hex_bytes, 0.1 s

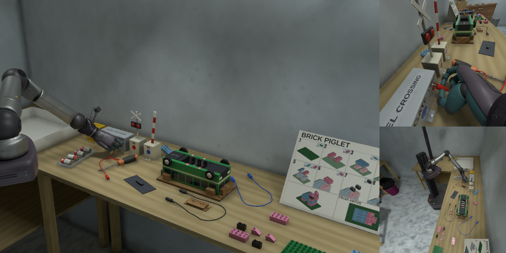R -350 911 1995, 36 76 54, 80 5 -60, 2, tips 18 34 107, 22 56 108, 6 46 63, -10 43 55, -22 42 51. Base. Camera 943, 0 37 93, 100 0 0

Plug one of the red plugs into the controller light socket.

800800800800800800FFF800800800800800800800800800800800800800800800800800800
